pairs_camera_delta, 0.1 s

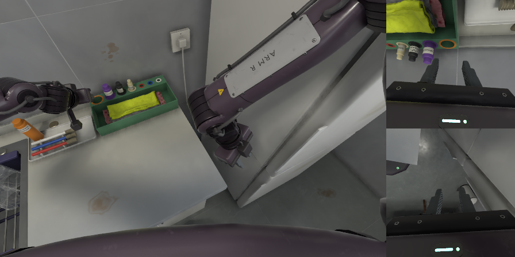R 157 95 575, 47 54 70, 57 -79 23, 32. L -411 -114 692, -19 -17 97, -96 22 -15, 47. Base. Camera 657, 0 -56 -83

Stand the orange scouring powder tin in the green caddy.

R: position x=+0 y=+0 z=+0 | L: position x=-38 y=+23 z=-18 rotation rx=+0.0 ry=-2.2 rz=-3.4 grip=+4 | base forward=+0 left=+0 turn_left=+0.0
